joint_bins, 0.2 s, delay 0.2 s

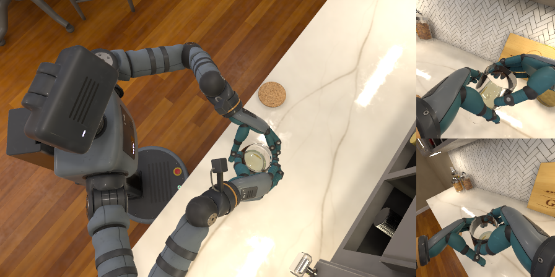R joints -26 112 53 126 -90 46 -82, 440 -127 270, 23 71 -67, 95 -31 0, 68, tips 15 7 125, 21 88 126, 4 91 125, -13 88 122, -27 87 109. L joints 70 16 -45 111 54 -79 87, 443 -114 226, -8 -76 -65, -99 11 -1, 96, tips 15 11 123, 21 -105 125, 4 -105 125, -13 -105 122, -28 -103 103. Torso joints 723. Camera 306 -266 984, 3 28 -96, 99 -13 0

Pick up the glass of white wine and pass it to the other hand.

128 128 128 128 128 128 128 142 128 128 128 128 128 128 128 128 128 128 128 128 128 128 128 128 128 128 128 128 128 128 254 128 131 127 128 128 127 128 128 128 128 130 128 128 128 128 128
